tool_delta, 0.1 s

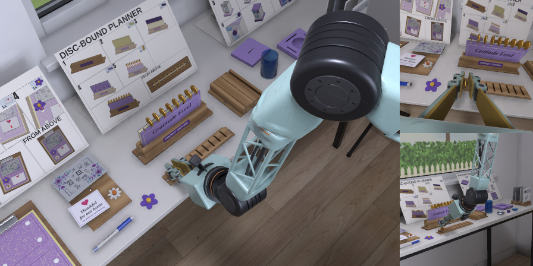R -144 1126 707, -54 59 59, 74 0 67, 13. Camera 1186, -5 80 59, 100 6 0

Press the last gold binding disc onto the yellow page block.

R490501513500500500500
